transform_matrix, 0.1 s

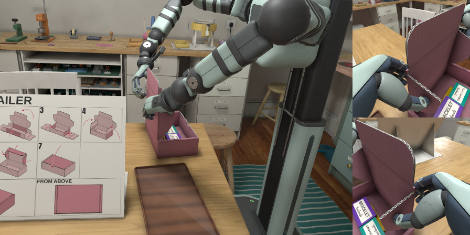R 488 -42 901, -44 54 -72, 82 57 -8, 42, tips 11 8 104, 17 63 105, 3 64 105, -10 63 102. L 455 139 902, -24 -65 -72, -96 28 7, 42, tips 11 -8 104, 17 -63 105, 4 -62 105, -10 -64 102. Base. Camera 514 985 1271, -12 -90 -41, -99 10 6
right matrix: -0.367 0.820 -0.440 0.488 0.623 0.567 0.539 -0.042 0.691 -0.076 -0.718 0.901; gripper: 0.042; thumb: 0.011 0.008 0.104; index: 0.017 0.063 0.105; middle: 0.003 0.064 0.105; ring: -0.010 0.063 0.102
left matrix: -0.155 -0.958 -0.243 0.455 -0.706 0.279 -0.651 0.139 0.691 0.071 -0.719 0.902; gripper: 0.042; thumb: 0.011 -0.008 0.104; index: 0.017 -0.063 0.105; middle: 0.004 -0.062 0.105; ring: -0.010 -0.064 0.102
base: 0.000 0.000 0.000

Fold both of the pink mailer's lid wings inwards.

right matrix: -0.271 0.890 -0.365 0.487 0.660 0.448 0.602 -0.038 0.700 -0.078 -0.710 0.901; gripper: 0.037; thumb: 0.013 0.010 0.104; index: 0.017 0.058 0.105; middle: 0.003 0.060 0.105; ring: -0.010 0.058 0.102
left matrix: -0.048 -0.986 -0.158 0.455 -0.715 0.144 -0.684 0.135 0.697 0.080 -0.712 0.903; gripper: 0.036; thumb: 0.013 -0.010 0.104; index: 0.017 -0.057 0.105; middle: 0.004 -0.059 0.105; ring: -0.010 -0.059 0.102
